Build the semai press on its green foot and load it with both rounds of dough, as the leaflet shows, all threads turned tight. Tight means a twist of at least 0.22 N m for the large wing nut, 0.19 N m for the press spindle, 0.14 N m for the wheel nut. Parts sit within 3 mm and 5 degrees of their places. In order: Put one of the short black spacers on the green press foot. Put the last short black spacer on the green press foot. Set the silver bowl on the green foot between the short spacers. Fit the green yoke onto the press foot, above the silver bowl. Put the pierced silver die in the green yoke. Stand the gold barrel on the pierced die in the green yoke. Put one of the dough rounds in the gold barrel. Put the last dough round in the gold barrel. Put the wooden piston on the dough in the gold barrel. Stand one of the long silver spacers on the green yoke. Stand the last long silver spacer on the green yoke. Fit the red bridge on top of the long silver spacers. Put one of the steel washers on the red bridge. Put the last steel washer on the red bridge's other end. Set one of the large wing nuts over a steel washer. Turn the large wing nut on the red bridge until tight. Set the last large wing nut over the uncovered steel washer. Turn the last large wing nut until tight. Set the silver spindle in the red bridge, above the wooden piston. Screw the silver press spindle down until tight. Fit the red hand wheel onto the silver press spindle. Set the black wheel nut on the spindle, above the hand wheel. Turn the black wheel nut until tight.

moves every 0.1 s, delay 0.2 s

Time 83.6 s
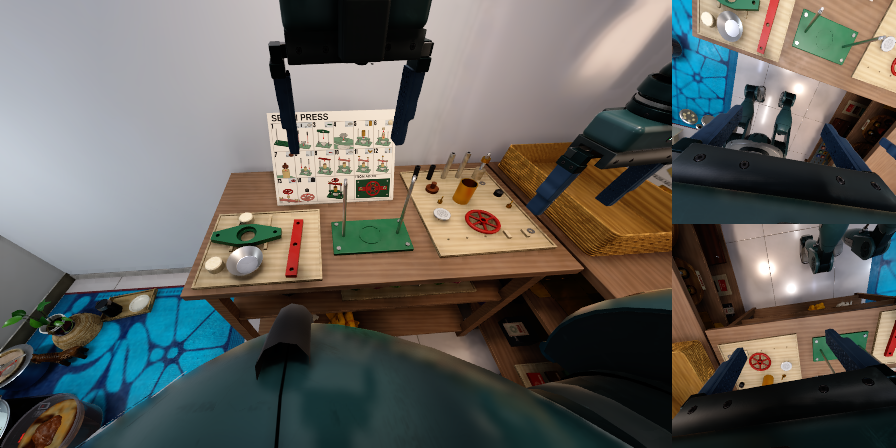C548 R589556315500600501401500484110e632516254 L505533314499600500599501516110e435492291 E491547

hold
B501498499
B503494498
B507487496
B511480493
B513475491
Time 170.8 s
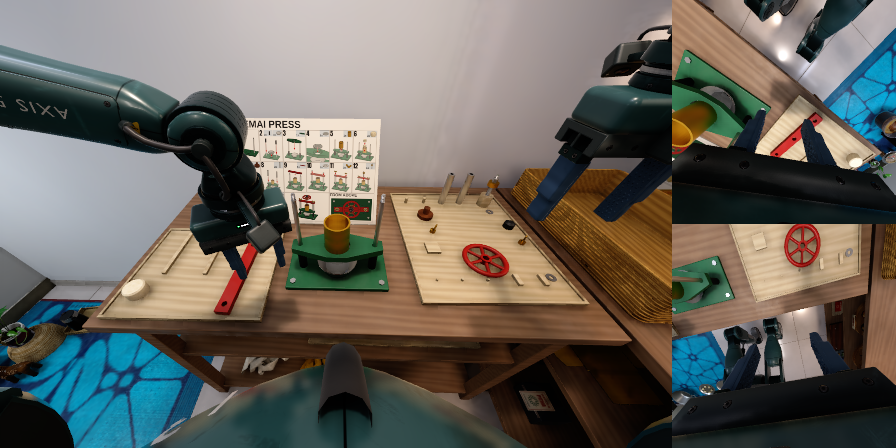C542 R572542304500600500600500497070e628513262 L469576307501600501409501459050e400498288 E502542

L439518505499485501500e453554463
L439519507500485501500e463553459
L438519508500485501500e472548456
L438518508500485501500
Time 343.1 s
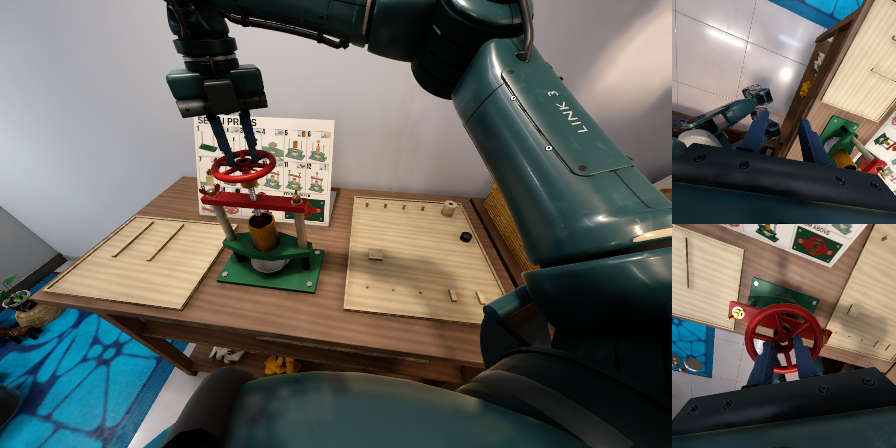C542 R463544341500600500592500538026e535503326 L411544272500600500502500600042e372520216 E476542

R500518500
hold
hold
R500512500
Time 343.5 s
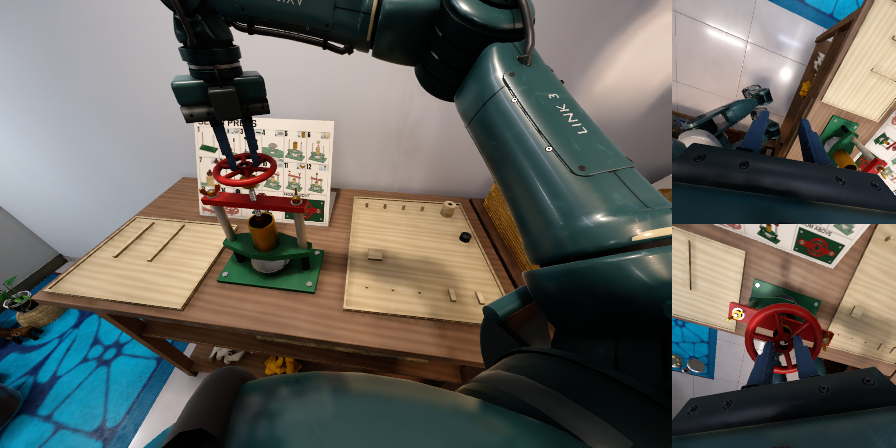C542 R463544341498600501593501538026e536503327 L411544273500600500502500600042e372520217 E476542

R500505500
R500498500499500498500
R499491500
R499485498
R498484495
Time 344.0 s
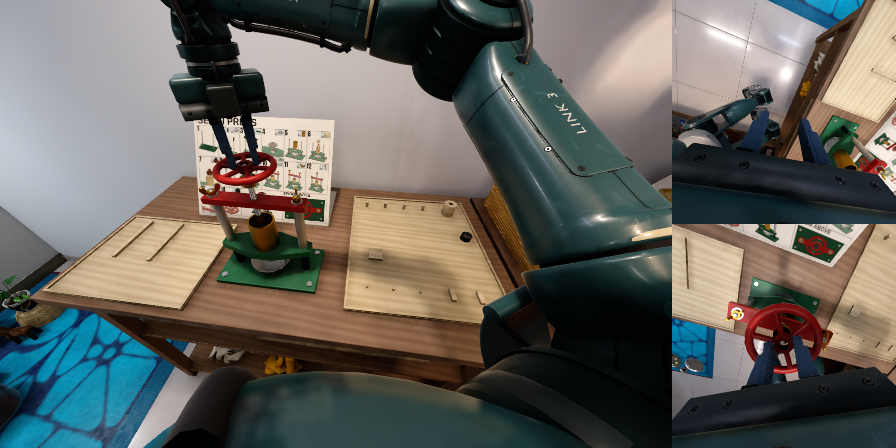C542 R463544341500600500593500538026e535503327 L411544272500600500502500600042e372520216 E476542

R497491491
R496497488
R497499491
hold
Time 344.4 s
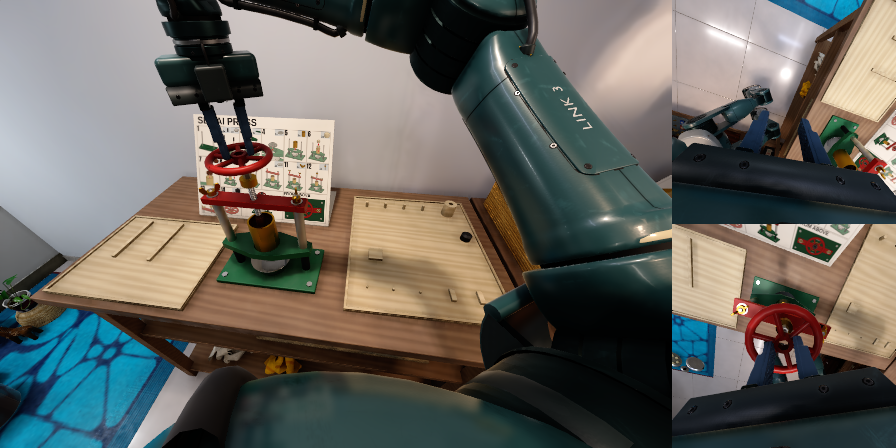C542 R462539339500600500593500538026e534501325 L411544272500600500502500600042e372520216 E476542

hold
hold
R500500500
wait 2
R502501508
R504503515
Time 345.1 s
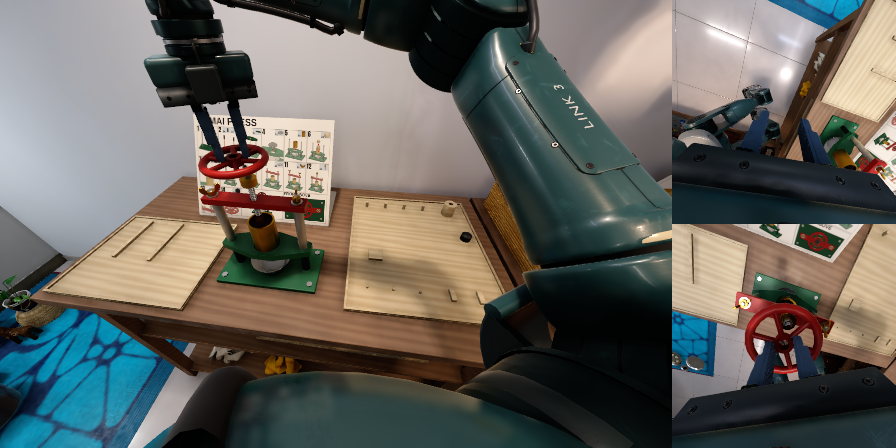C542 R461539337500600500593500538026e533500324 L411544272500600500502500600042e372520216 E476542

R504504513
R502505506
R501507500
R501509498
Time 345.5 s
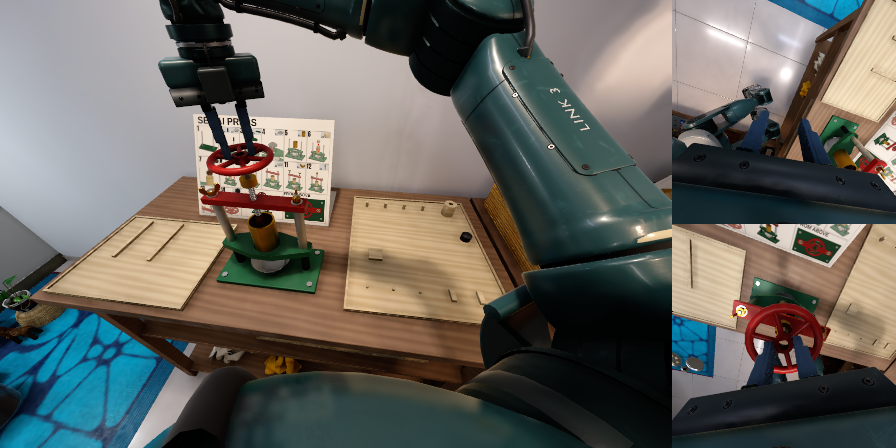C542 R462540341500600500593500538026e534501325 L411544272500600500502500600042e372520216 E476542

R500512499
R500515500e503503502
R500514500
R500517500
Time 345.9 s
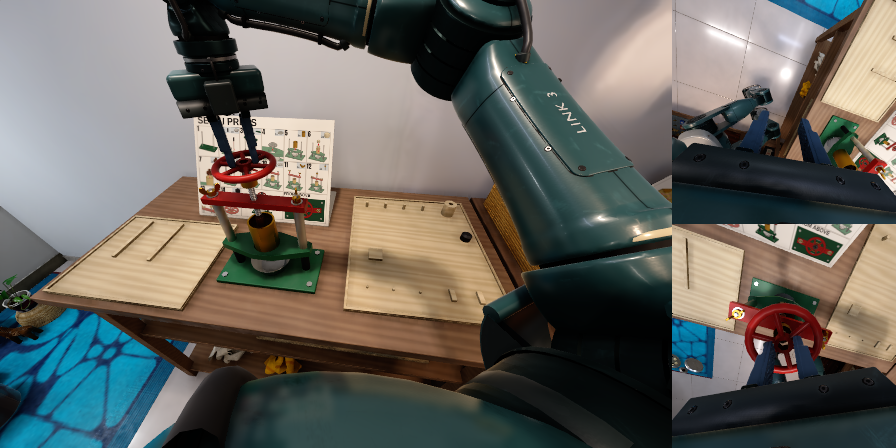C542 R463544341500600500593500538026e535503326 L411544272500600500502500600042e372520216 E476542

R500518500
R500518500498499498500
hold
hold
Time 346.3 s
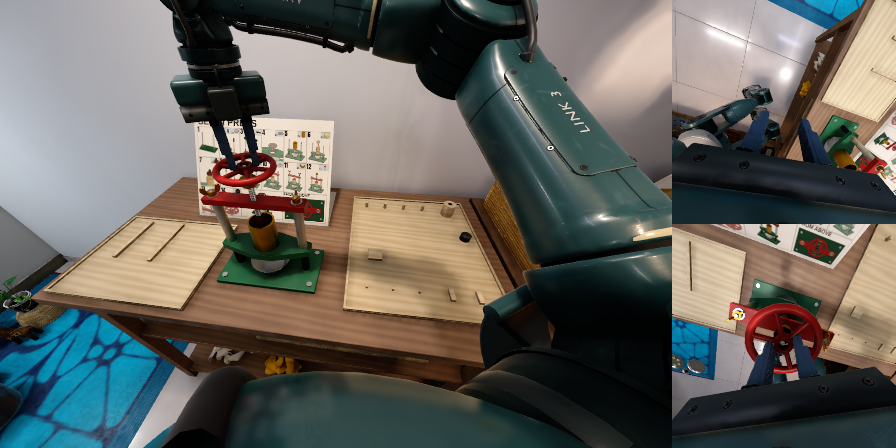C542 R462544341498600502593501538026e536503327 L411544273500600500502500600042e372520217 E476542

R500512500
R500505500
R500498500
R500492500
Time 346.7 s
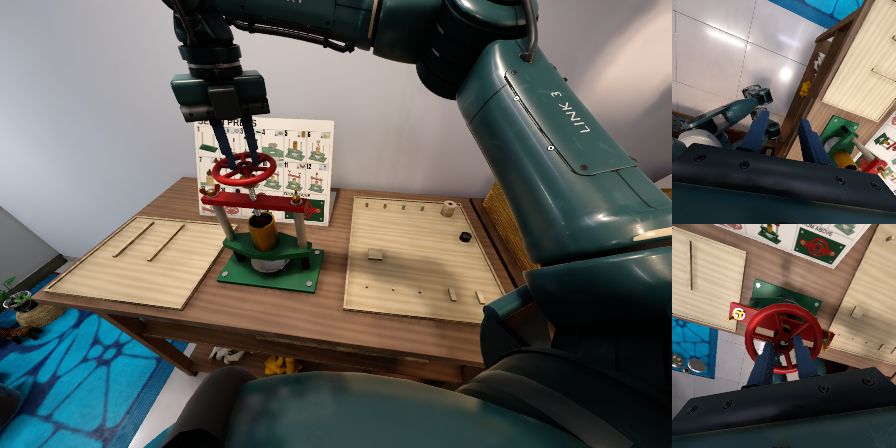C542 R463544341498600501592502538026e536503327 L411544273500600500502500600042e372520216 E476542

R499485498
R498484495
R497490490
R496496488
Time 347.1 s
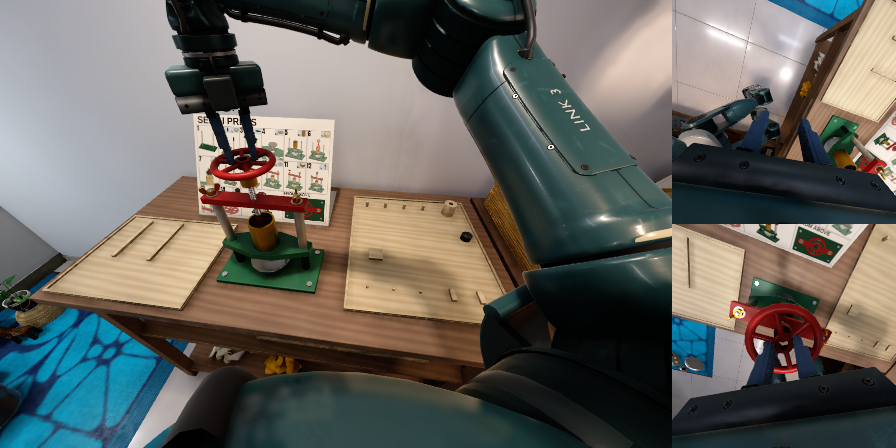C542 R463541341500600500592500539026e534501325 L411544272500600500502500600042e372520216 E476542

R497499491
hold
hold
hold
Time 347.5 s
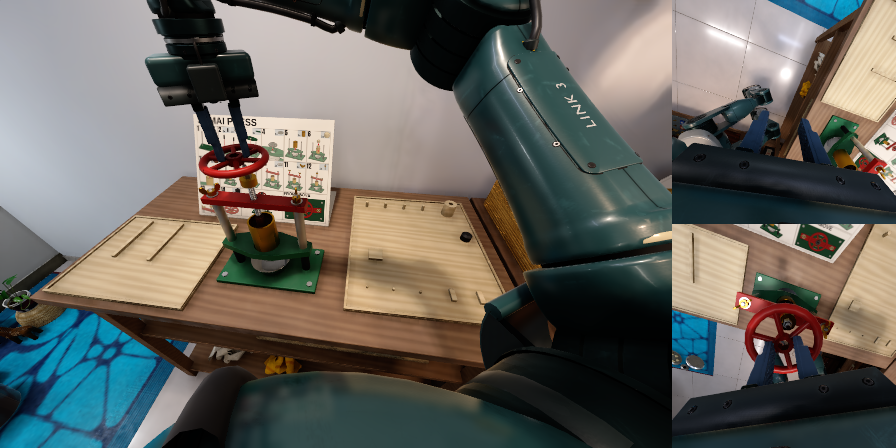C542 R461538337500600500592500539026e533500324 L411544272500600500502500600042e372520216 E476542

hold
R502502509500501500500
R503504516
R502505513
R501505506
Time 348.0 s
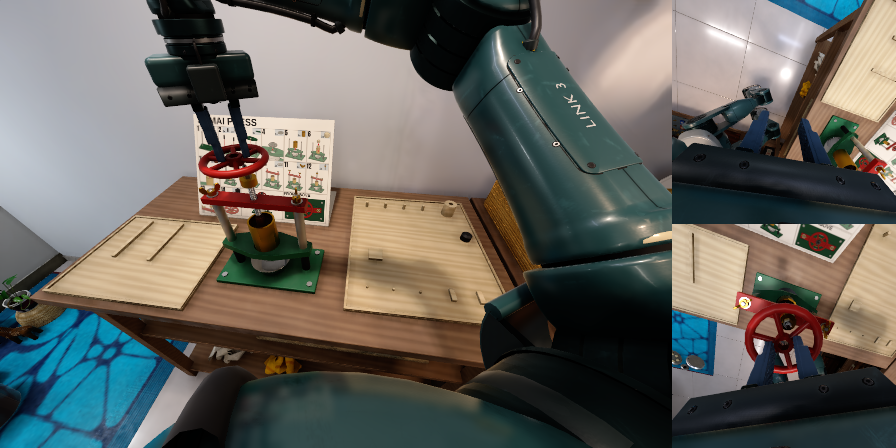C542 R461538337500600500592500539026e534500325 L411544272500600500502500600042e372520216 E476542

R501506500
R501508498
R501512499
R500515500
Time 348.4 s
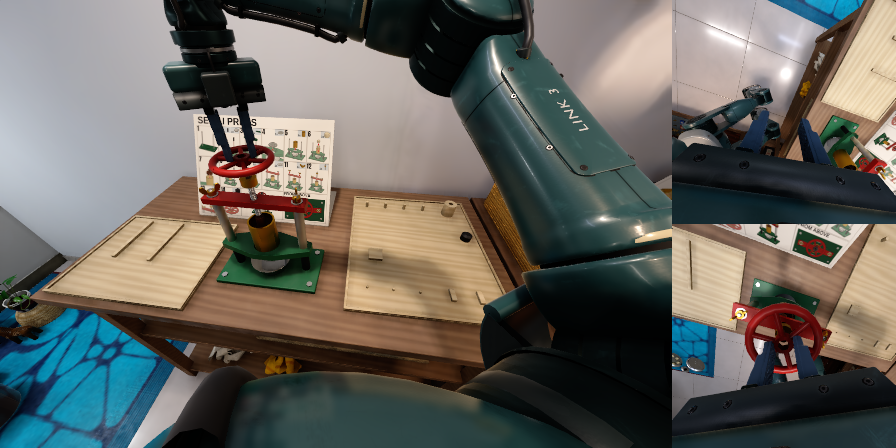C542 R462541341500600500593500538026e534502326 L411544272500600500502500600042e372520216 E476542

R500515500
R500511500
R500506499
hold
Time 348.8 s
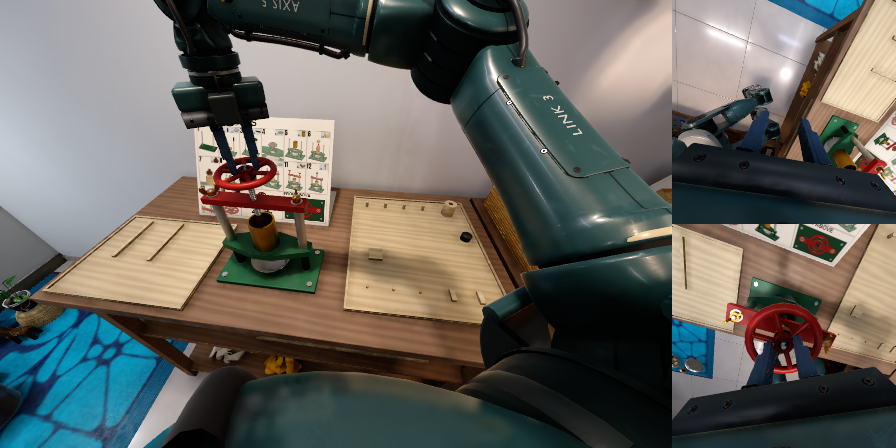C542 R462547341500600500593500538026e535504327 L411544272500600500502500600042e372520216 E476542

hold
R500506499500500499512
hold
hold
hold
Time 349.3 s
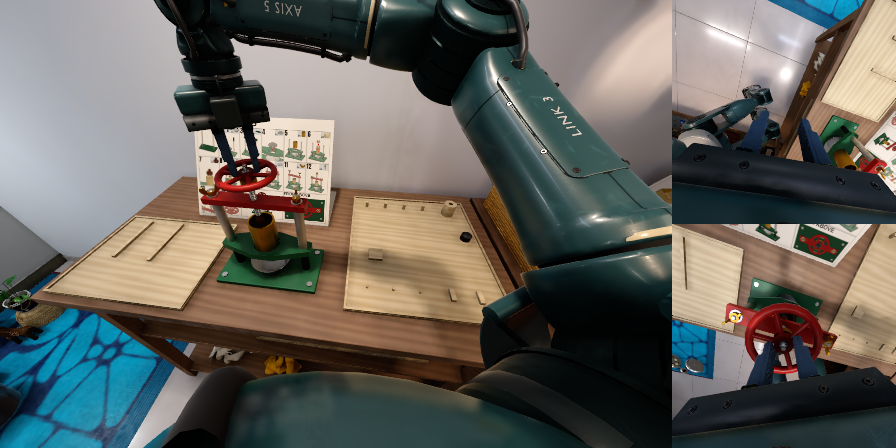C542 R462547341499600500593501538027e535504327 L411544272500600500502500600042e372520216 E476542

hold
hold
R499496500
R501486501
R508477505500499500500
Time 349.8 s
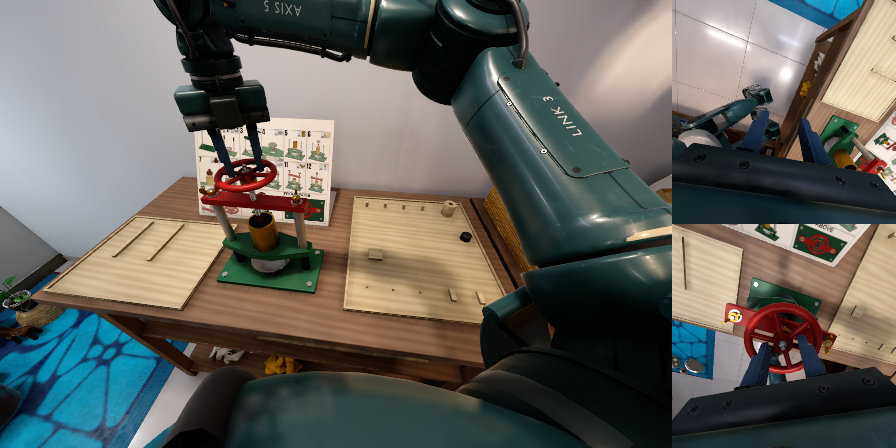C542 R462547341500600500593500538038e535504327 L411544272500600500502500600042e372520216 E476542

R520478509500496500500
R534491518500493500500
R546505524500491500500
R552512527499491500500
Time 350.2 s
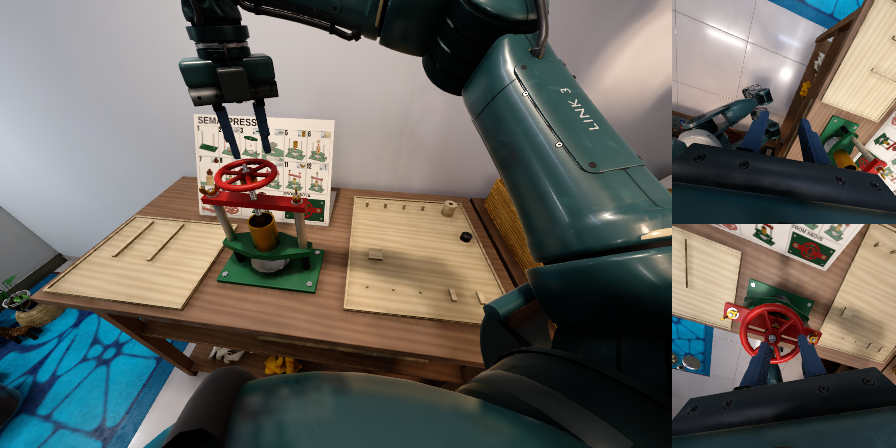C542 R468539344500600500591500542038e538502326 L411544272500600500502500600042e372520216 E476542

R554513526499490500500e547510505
R553515523500490499500
R554517520500489499500
R554521517500489500500
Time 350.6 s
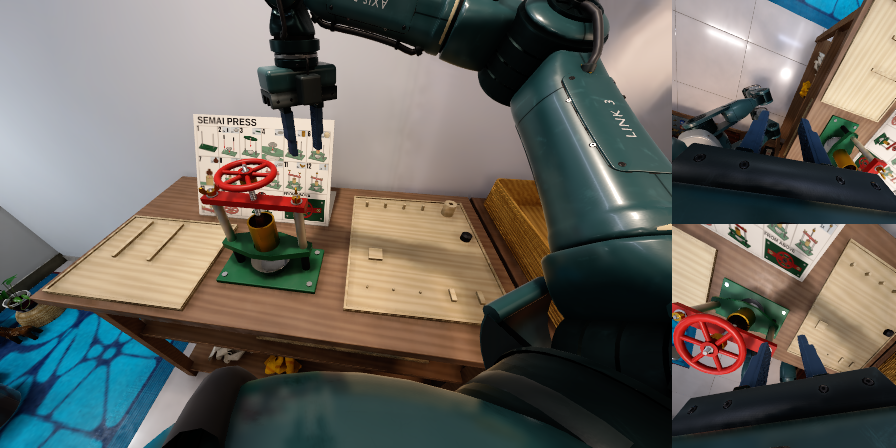C542 R491544355500600500584500554038e557505330 L411544272500600500502500600042e372520216 E476542

R554524513500490500500
R553527507499490500500
R552529504499490499500
R552531502500490499500
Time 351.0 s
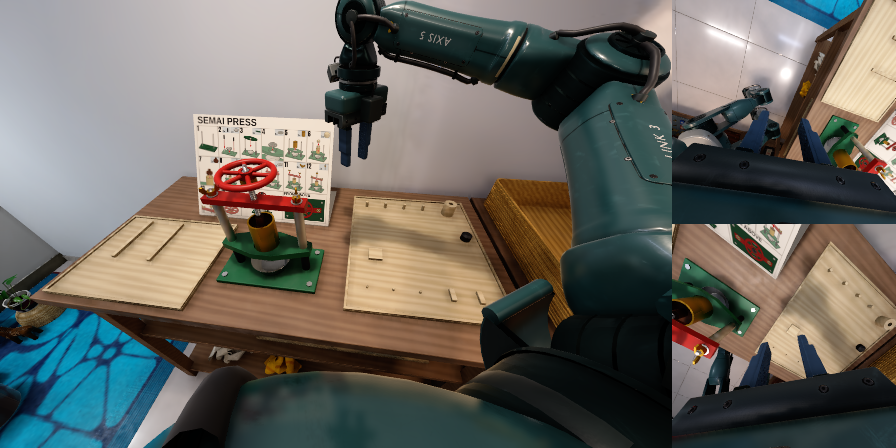C542 R514554362500600500575500567038e577513329 L411544272500600500502500600042e372520216 E476542

R552532500500490500500
R552532500500490500500e539518477
R551531500499490500503
R550531500499490500500
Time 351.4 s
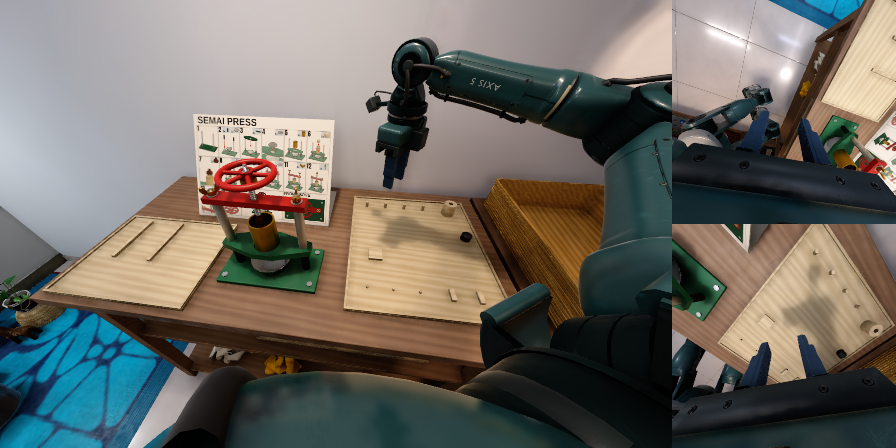C542 R537567362500600500563500577038e596523322 L411544272500600500502500600042e372520216 E476542

R551532500500490500500
R551531500500490500500
R551531500500490500503
R551531500500490500503
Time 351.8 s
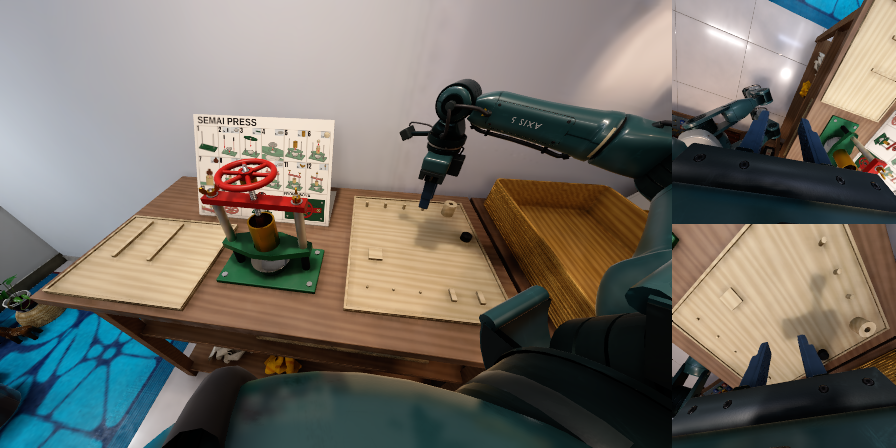C542 R559581362500600500551500586038e610531311 L411544272500600500502500600042e372520216 E476542

R551531500500490500500
R547529500500491499500
R542526500500492499500
R531519500500494500500
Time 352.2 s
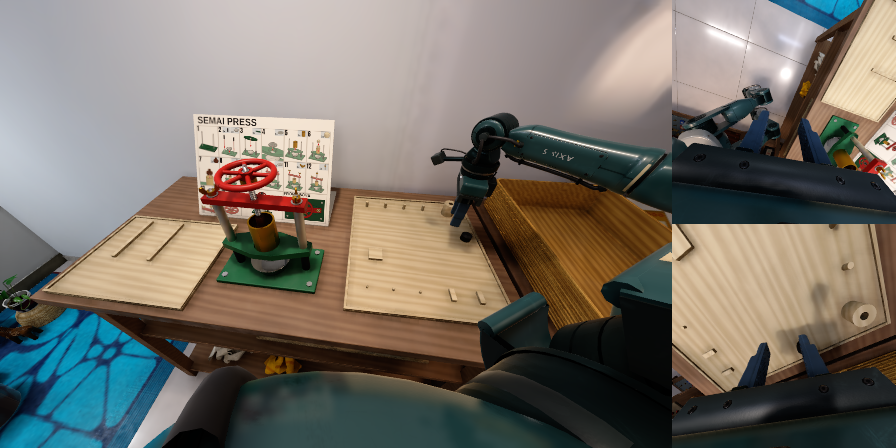C542 R581595362499600500538500592041e619538299 L411544272500600500502500600042e372520216 E476542

R521512500500496500500
R510506500
R503502501500499500500
hold
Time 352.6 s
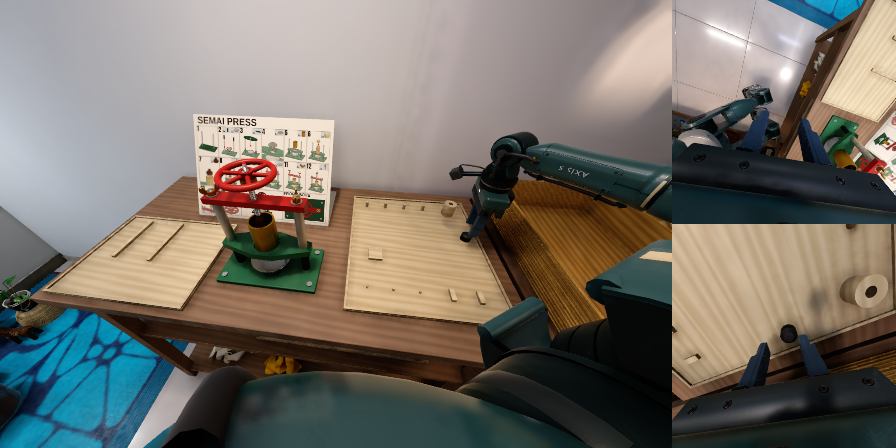C542 R593602362500600500531500595041e622540294 L411544272500600500502500600042e372520216 E476542

R499499500
hold
hold
hold
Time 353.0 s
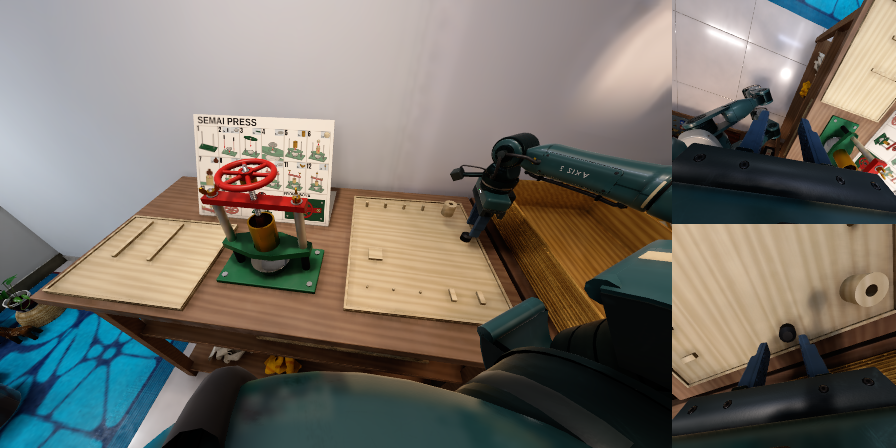C542 R594602362500600500530500595041e622540294 L411544272500600500502500600042e372520216 E476542

R500507502
R500514504
R500519503
R500519502
R500516500
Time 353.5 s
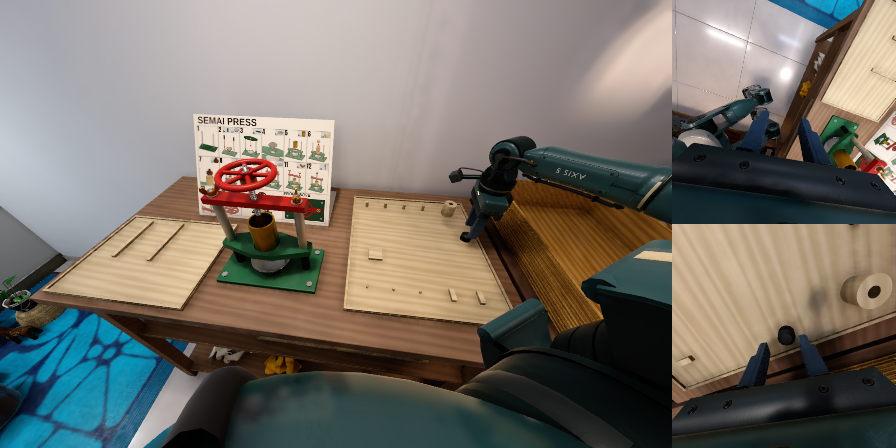C542 R593605363500600500530500595041e622540295 L411544272500600500502500600042e372520216 E476542

R500512500
R500510500
R500508500
R500505500
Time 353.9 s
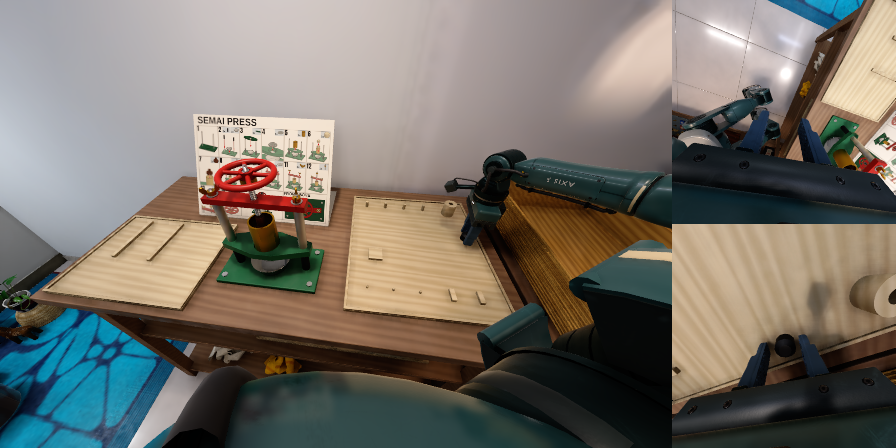C542 R594612364500600500530500595041e621540296 L411544272500600500502500600042e372520216 E476542

hold
hold
R500501500
R500497500500500499460
hold
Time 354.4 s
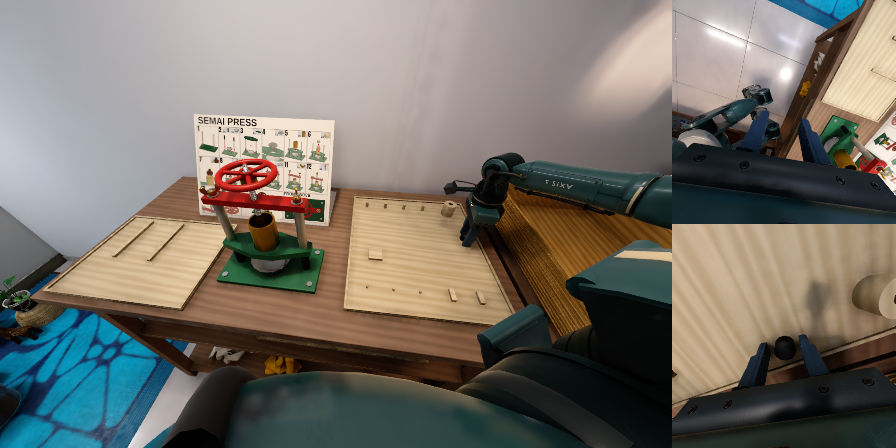C542 R594613364500600500530500595041e621540297 L411544273500600500502500600042e372520216 E476542

hold
hold
hold
hold
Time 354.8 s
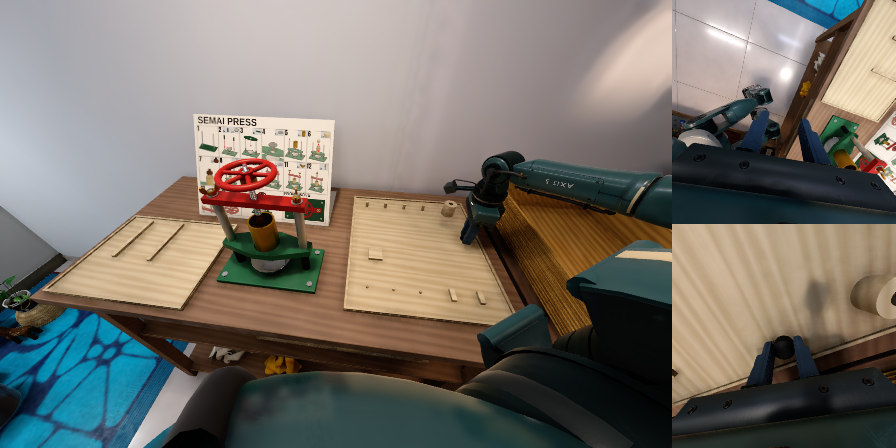C542 R594612364501600501530499595027e621540296 L411544272500600500502500600042e372520216 E476542

R500491500
R499481500500499500500
R492474499500495500500
R482471497499489500500
R467468495499480500500
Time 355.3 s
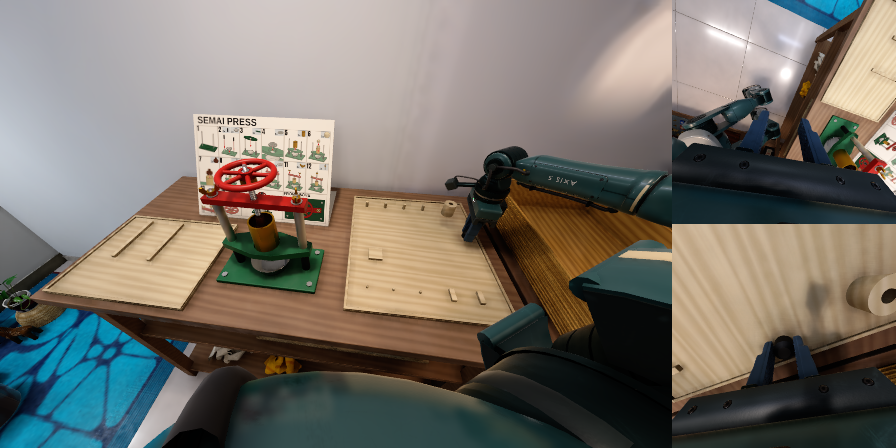C542 R593608364501600501530499596027e621540295 L411544272500600500502500600042e372520216 E476542

R456466494500473501500
R451465493500470500500
R450465493499470500500e486488520
R449465492499469500500e483484523
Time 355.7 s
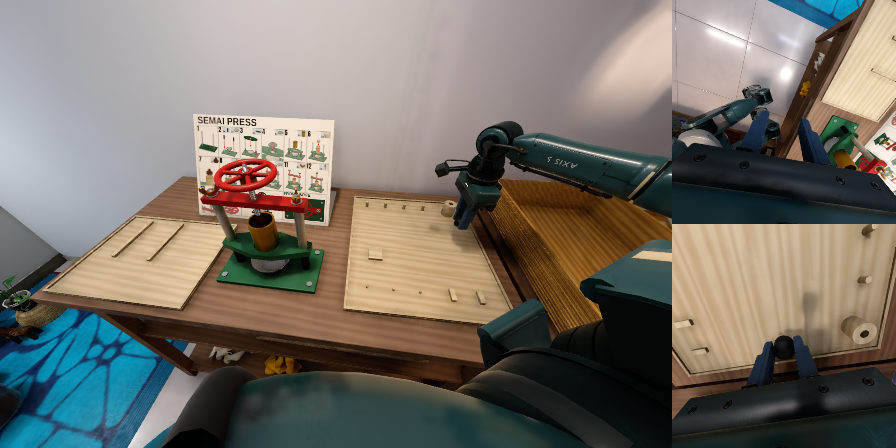C542 R580594362500600501502499600027e620538298 L411544272500600500502500600042e372520216 E476542

R449465493500469501500e481483524
R449464493500469501500e476481526
R448464492499469500500
R449464492499469500500
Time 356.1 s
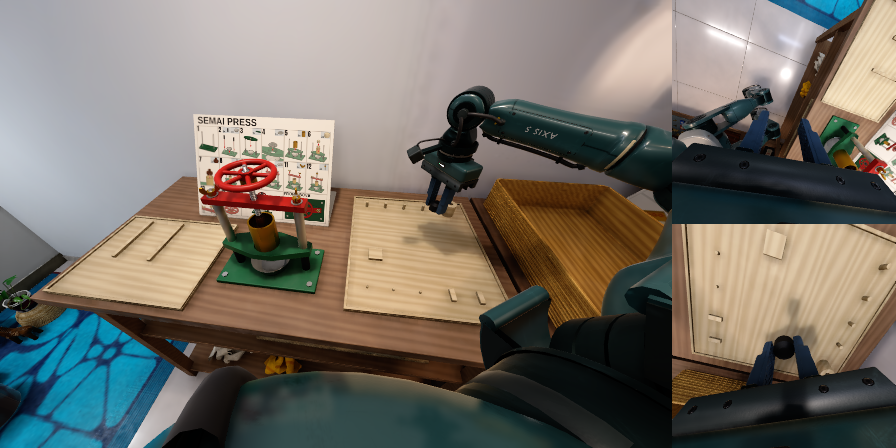C542 R558579359500600501457499590027e613532308 L411544272500600500502500600042e372520216 E476542

R449464493499469500500
R449465493500469500500
R449465492500469500500
R449464493500470501500
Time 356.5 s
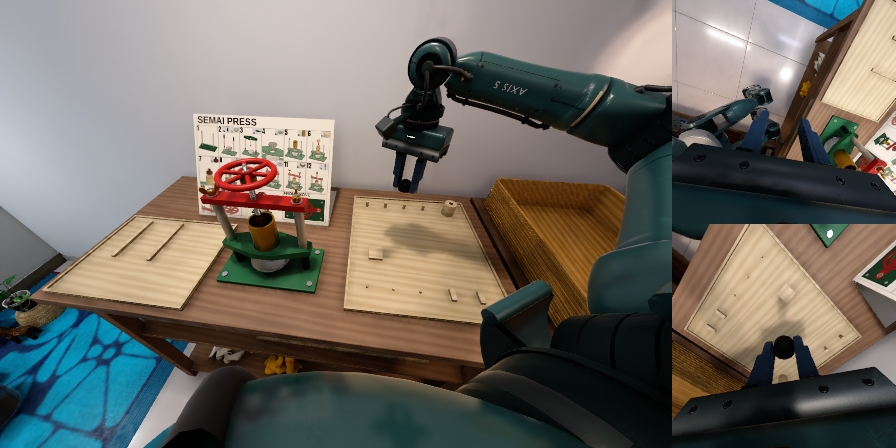C542 R536563355500600500421500561027e600523319 L411544272500600500502500600042e372520216 E476542

R448465493500469501500e455475514
R447468492499469500500e452476511
R445472492499468500500e449473506
R442479492500467500500e447477503
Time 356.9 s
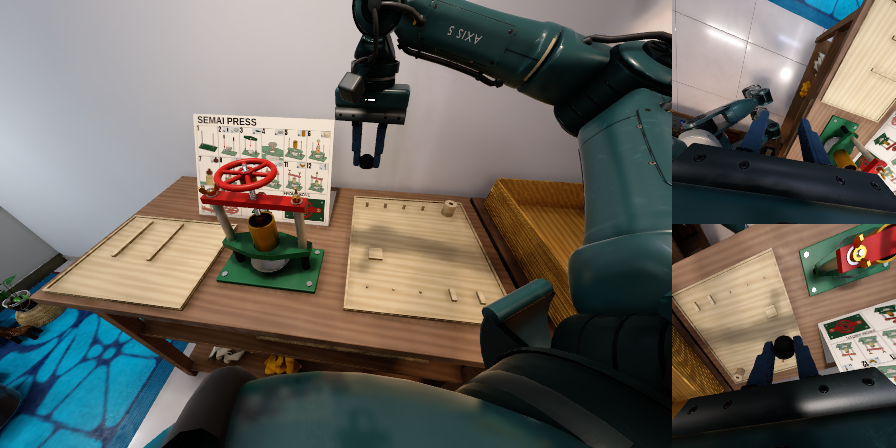C542 R517550352500600500403500524027e581513327 L411544272500600500502500600042e372520216 E476542

R440487491501467500500e445486502
R439496491500468501500e444496502
R440503491500469501500e444502500
R446506492500472500500e449503496
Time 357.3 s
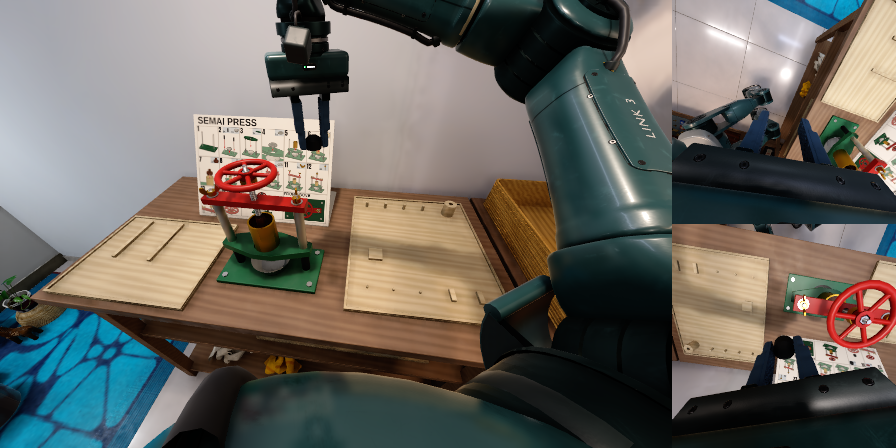C542 R489539348501600500405501470027e558504329 L411544272500600500502500600042e372520216 E476542

R454506493500477500500
R468505496500484501500
R480503497500490501500
R490501499500494500500
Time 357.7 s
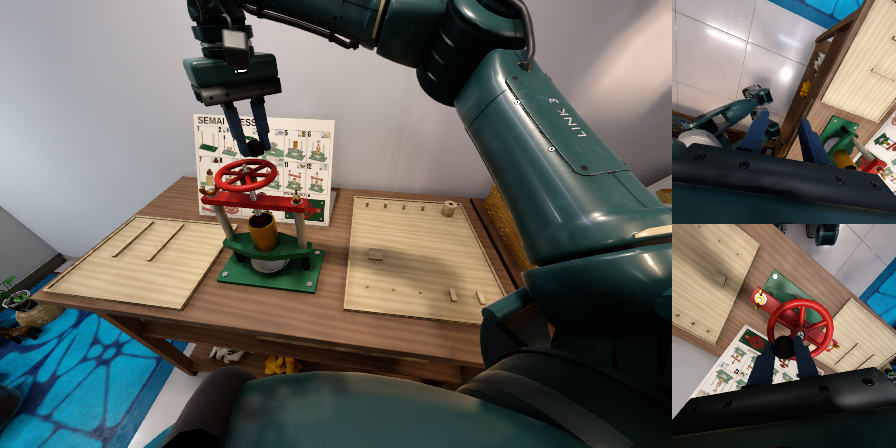C542 R468540345501600500423500437027e535505328 L411544272500600500502500600042e372520216 E476542

R495501499
R499500500501499500500
hold
hold
